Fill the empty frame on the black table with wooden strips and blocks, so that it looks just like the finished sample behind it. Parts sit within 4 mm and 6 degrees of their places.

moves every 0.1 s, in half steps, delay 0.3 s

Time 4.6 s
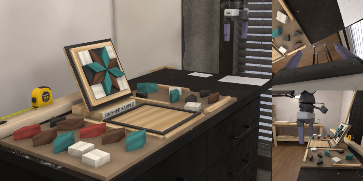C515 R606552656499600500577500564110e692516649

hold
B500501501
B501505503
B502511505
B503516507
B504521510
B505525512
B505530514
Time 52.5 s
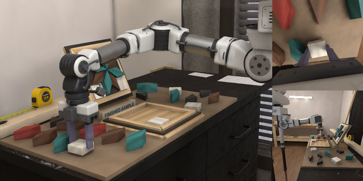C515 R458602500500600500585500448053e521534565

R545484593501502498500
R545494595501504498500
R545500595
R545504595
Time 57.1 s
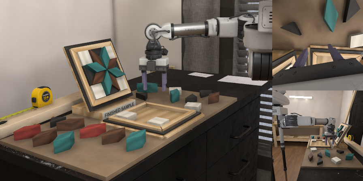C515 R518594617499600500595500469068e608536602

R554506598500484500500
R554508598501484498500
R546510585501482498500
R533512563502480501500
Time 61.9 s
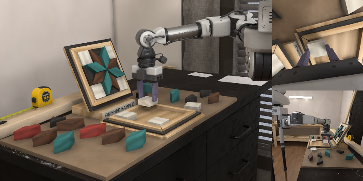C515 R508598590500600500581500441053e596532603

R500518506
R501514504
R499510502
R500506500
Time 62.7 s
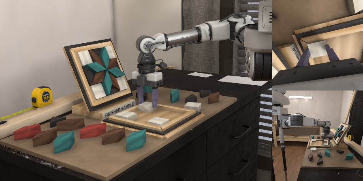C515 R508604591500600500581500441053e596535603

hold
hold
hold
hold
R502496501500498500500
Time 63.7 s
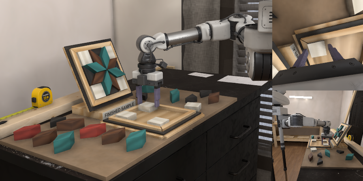C515 R509601591500600500583500444068e599533603

R610492507500484500500
R610500507500484500500
R606506506498484499500
R585510505498484499500
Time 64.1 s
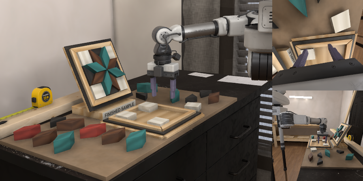C515 R529596592499600500588501453068e621532598

R556510503501486498500
R525506501501492498500
hold
hold
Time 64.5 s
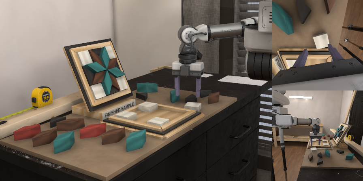C515 R549597593499600500593501464068e640534590

R499526502
R501548503
R500544500
R500528500
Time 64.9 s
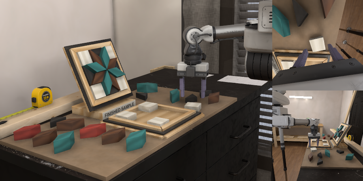C515 R551598593500600500594501466068e641535590

R500514500
hold
hold
R500498500500500500480
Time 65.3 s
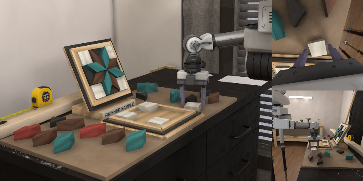C515 R551606593500600500594500466068e640539591

hold
hold
hold
hold
hold
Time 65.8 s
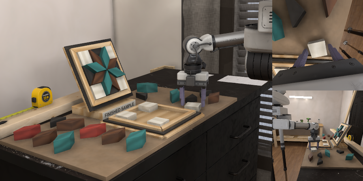C515 R551606593500600500594500466068e640539591

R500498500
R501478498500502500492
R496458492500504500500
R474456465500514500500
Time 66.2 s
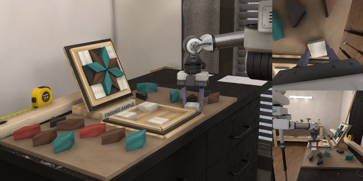C515 R551606593500600500594500466053e640539591

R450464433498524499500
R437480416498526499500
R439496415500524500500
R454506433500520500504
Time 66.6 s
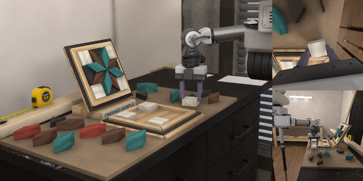C515 R544597583500600500589500454054e635533593

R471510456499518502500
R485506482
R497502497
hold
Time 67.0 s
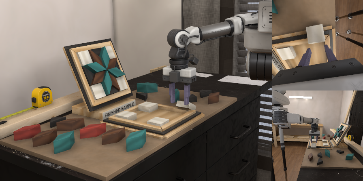C515 R535598571500600500582500442045e620529598

R500498500499500502518
R501490503492500506500
R506482508486500510500
R509476512483500511500
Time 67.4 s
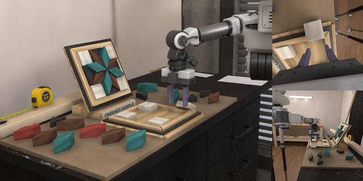C515 R534598571499600500581501441062e620530598

R509478512481500512500
R515488522481500512500
R524496534483500513500
R531500539483500513500
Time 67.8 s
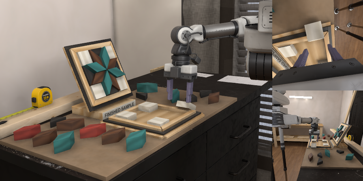C515 R536594573491599488581500441066e630535596

R529500538481500512500
R521504531481500510500
R516510521483500511500
R513512517483502513500
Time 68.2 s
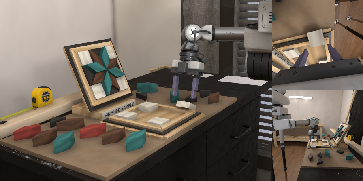C515 R542593581481595474581500441066e642545590

R512510515483502511500
R507508509489500507500
hold
R500500500
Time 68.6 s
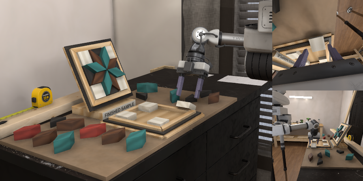C515 R545595585473589462581500441066e648554587

hold
R498502499
R496514494
R492526487502500501500
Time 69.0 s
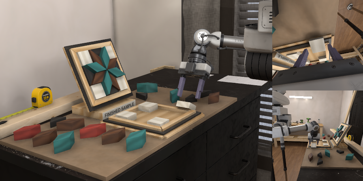C515 R546595585472588461581500441066e648556586

R492528487
R493522489
R496512494
hold
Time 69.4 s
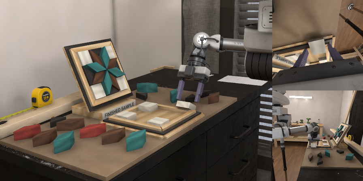C515 R544600583472588462581500441066e648558586

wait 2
R502500501500500500482
hold
R500500500
hold
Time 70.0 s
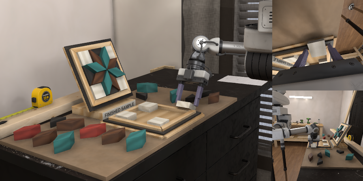C515 R544601582472588462581500441066e648558587

hold
R500500500500500500491
R500492500
R500480500
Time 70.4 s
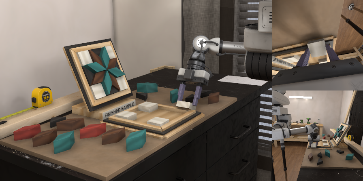C515 R544601582472588462581500441053e648558587

R500468500
R500458500
R500464500
hold
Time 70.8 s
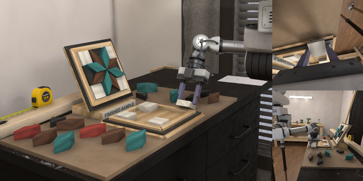C515 R544599582472588462581500441053e648556587

hold
hold
R495500496508500494500
R491500490517500489500
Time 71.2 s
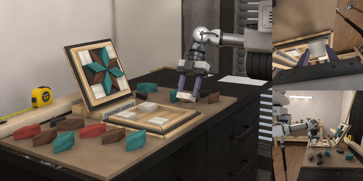C515 R544593582472588462581500441053e647554587

R490500486519500488500
R488500485517500487500
R484504479517500487500
R480510474517500487500
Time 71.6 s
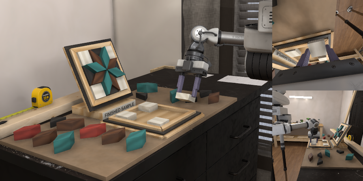C515 R542593581477592469581501441053e644548589

R477512469517500487500
R477512470517500489500
R483512477517500489500
R488512485517500487500
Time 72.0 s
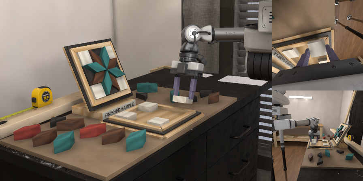C515 R539594576486597481581500441053e635539594

R491512488517500487500
R493510491517500489500
R496504494511500493500
hold
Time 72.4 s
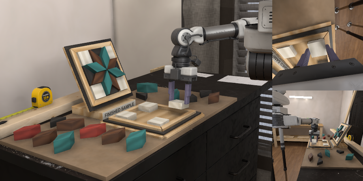C515 R535597572496600494581500441053e623532598

R500500500
hold
R500502500
R500512500
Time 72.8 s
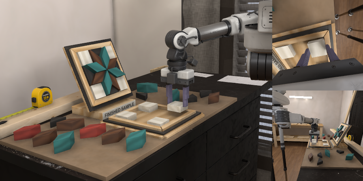C515 R534598570500600500581500441053e619529598

R500520500
R504520499
R506518500
R504514501
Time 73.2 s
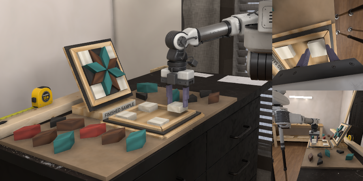C515 R534600570500600500581500441053e619530599

R502512501
hold
hold
R500502500500500500510
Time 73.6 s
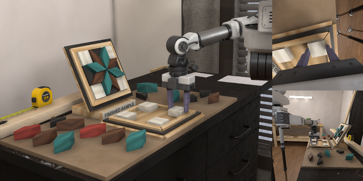C515 R535604571500600500581500441053e619532599

hold
hold
hold
R499498502
R503484510500502500500
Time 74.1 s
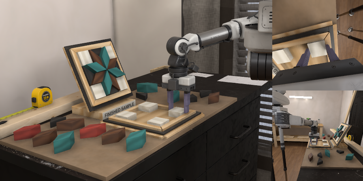C515 R535604571500600500581500441063e619532599

R511472523500506500500
R525476554500508500500
R538486584500508500500
R544492596500508500500
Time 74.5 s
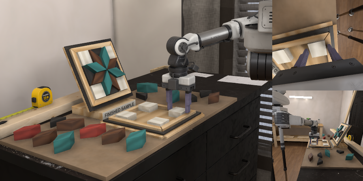C515 R535602572500600500580500440063e622531598

R545492599500508500500
R545494599501506498500
R546496597501506498500
R546496597500506500500
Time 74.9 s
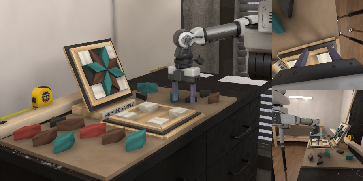C515 R544599590499600500576500435063e635531592

R545496599500506500500
R545496599
R543498598503506499500
R545500599503508499500
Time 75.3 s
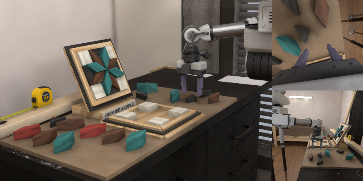C515 R554598611500600499573500432063e641533589

R545500595500508500500
R534502576500508500500
R524504553502508501500
R511504527
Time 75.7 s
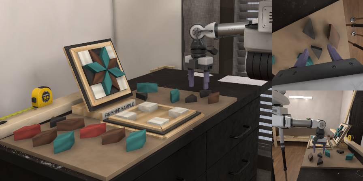C515 R564597632500600500570500429063e642535589

hold
hold
hold
R498522499501500498488
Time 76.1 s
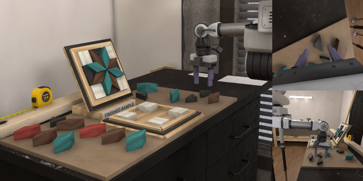C515 R569598642499600500567500426063e642536590

R498542499
R499542497
R500528500
R500512500
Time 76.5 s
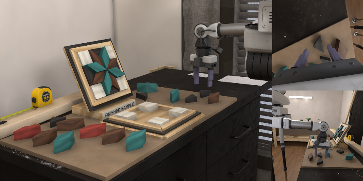C515 R569601642500600500567500426063e641538590

hold
hold
R500500500
hold
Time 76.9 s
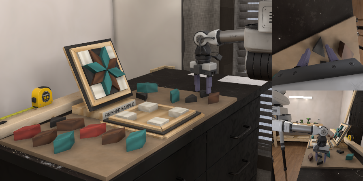C515 R569606642500600500567500426051e641540590

hold
R500500500500502500480
hold
hold
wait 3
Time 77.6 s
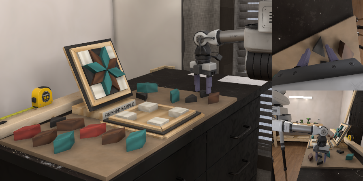C515 R569606642500600500566500425041e641540590

R498490495500498500492
R495472490500496500500
R485458469500494500500
R470458441499494502500
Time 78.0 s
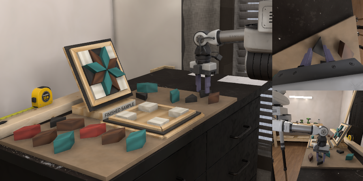C515 R568605641500600500567500426036e641539590

R461466420499494502500
R458474411498494499500
R456480408498494499500
R456486408
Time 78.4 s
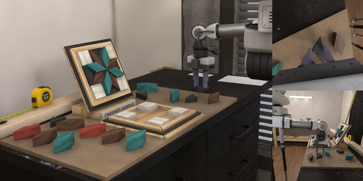C515 R563597630500600500570501428036e642534589

R456490408500496500500
R455492407500494500500
R455494407497494501500
R455496407497496501500
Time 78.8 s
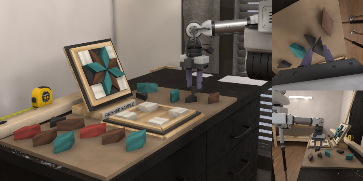C515 R553594610500600501572500431036e640530589

R455498407500496500500
R457500406500496500500
R456500408497496501500
R455502407497494501500
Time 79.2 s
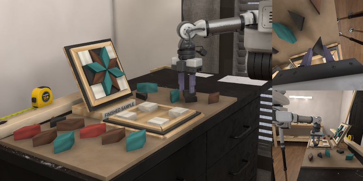C515 R543593590500600500575500434036e632527592

R455506407500494500500
R456508408500494500500
R461510420500494500500
R471514439499492502500
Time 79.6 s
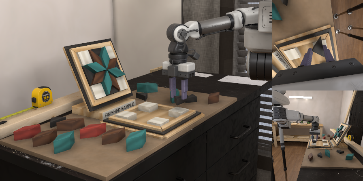C515 R533593570500600500577500437036e618524597

R483512464497494501500
R493506485
R499502497500500500500
hold
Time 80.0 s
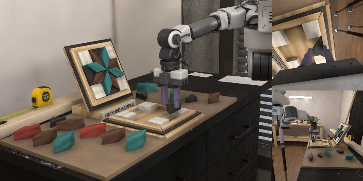C515 R526596556500600500580500441036e604523600

hold
R501518503
R501536503503498499500
R503534499
R503522497
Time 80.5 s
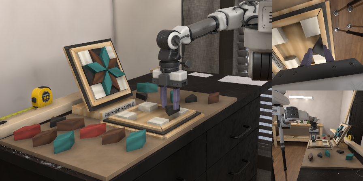C515 R526597556500600500580500441036e603523600

R504514499
R502510501
R500506500
hold
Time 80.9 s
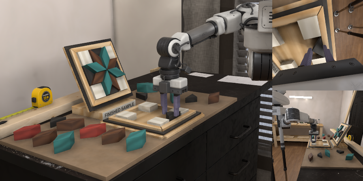C515 R527603556500600501581500441036e602525601

hold
R500502500500500500515
hold
hold
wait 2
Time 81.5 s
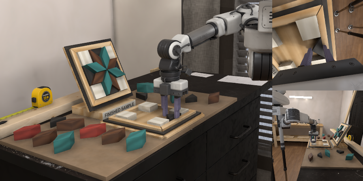C515 R527604556500600501581500441036e602526601

hold
R504488508
R510470520500498500500
R519462547500496500500
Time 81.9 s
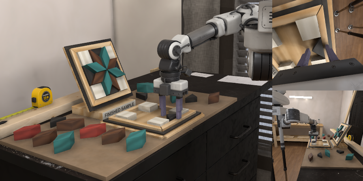C515 R527604556500600501581500441051e602526601

R532470577500496500500
R540480597500496500500
R542488602500496500500
R542492602
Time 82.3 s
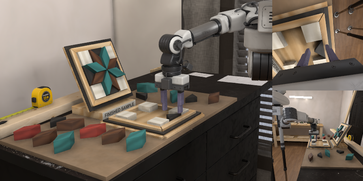C515 R530598563500600501582500443051e613524598

R543496605500498500500
R543498605500496500500
R543502605
R542504602500498500500
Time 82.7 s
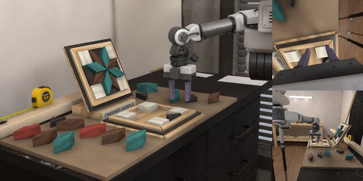C515 R541596588500600500583500445051e630527594

R542506602500496500500
R538506594
R531508575502496501500
R519508547502496501500
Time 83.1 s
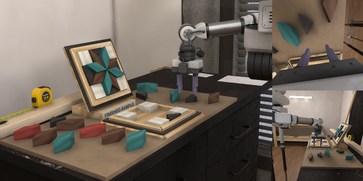C515 R549596608499600500585500447051e638531591

R509504522
hold
R498500499501500498500
hold
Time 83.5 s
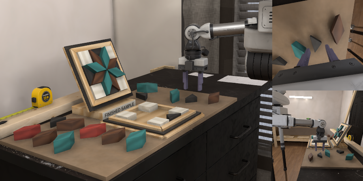C515 R555598622499600500586501449051e639533590

hold
R501524498
R501546498
R498544499500498500500
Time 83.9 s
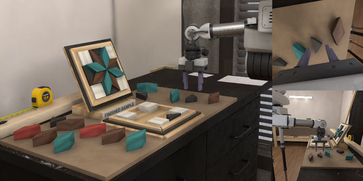C515 R555598622500600500586500449051e639533591

R498528499
R500512500
hold
hold
